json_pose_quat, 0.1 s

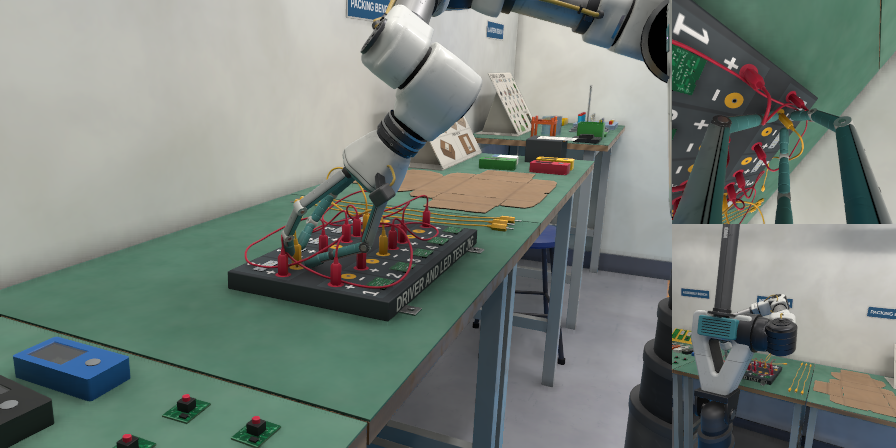R 515 219 851, 64 2 -77, 77 5 64, 22, tips 0 -17 199, 15 9 200, -15 9 200. Base. Camera 107 947 1102, 42 -87 -25, -90 -44 1
{"arm": {"position": [0.515, 0.219, 0.851], "rotation": [0.238, 0.647, 0.683, 0.241], "gripper": 0.022, "thumb": [0.000, -0.017, 0.199], "index": [0.015, 0.009, 0.200], "middle": [-0.015, 0.009, 0.200]}, "base": [0.000, 0.000, 0.000]}

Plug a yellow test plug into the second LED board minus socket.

{"arm": {"position": [0.517, 0.219, 0.853], "rotation": [0.172, 0.667, 0.704, 0.172], "gripper": 0.023, "index": [0.017, 0.010, 0.200], "middle": [-0.014, 0.008, 0.199]}}
